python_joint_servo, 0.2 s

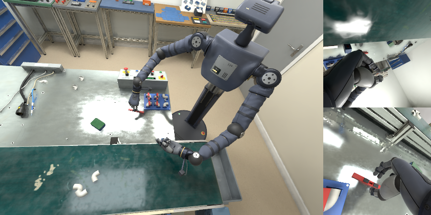R joints 14 51 -30 82 69 -45 -26, 500 -365 60, -7 -1 -100, 86 50 -6, 32, tips 15 23 124, 24 70 125, 7 70 125, -10 40 66, -22 39 60. L joints 40 13 -31 57 101 -62 102, 648 -6 266, 22 -91 35, -1 35 94, 0, tips 15 -36 125, 16 -58 126, 7 -44 74, -10 -40 66, -21 -40 59. Torso joints 824. Base. Camera 899 121 1011, -48 -30 -83, -67 73 13
right.servo_j([0.238, 0.888, -0.522, 1.429, 1.200, -0.778, -0.455])
right.gripper.move(0.032)
right.move_thumb(0.015, 0.023, 0.124)
right.move_index(0.024, 0.070, 0.125)
right.move_middle(0.007, 0.070, 0.125)
right.move_ring(-0.010, 0.040, 0.066)
right.move_little(-0.022, 0.039, 0.060)
left.servo_j([0.699, 0.228, -0.546, 0.996, 1.757, -1.090, 1.779])
left.gripper.move(0.000)
left.move_thumb(0.015, -0.036, 0.125)
left.move_index(0.016, -0.058, 0.126)
left.move_middle(0.007, -0.044, 0.074)
left.move_ring(-0.010, -0.040, 0.066)
left.move_little(-0.021, -0.040, 0.059)
torso.move(0.824)
base.move(0.000, 0.000, 0.000)

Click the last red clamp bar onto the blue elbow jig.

right.servo_j([0.224, 0.873, -0.510, 1.388, 1.264, -0.714, -0.582])
right.move_thumb(0.016, 0.023, 0.124)
right.move_index(0.024, 0.070, 0.126)
right.move_ring(-0.010, 0.040, 0.065)
right.move_little(-0.021, 0.039, 0.060)
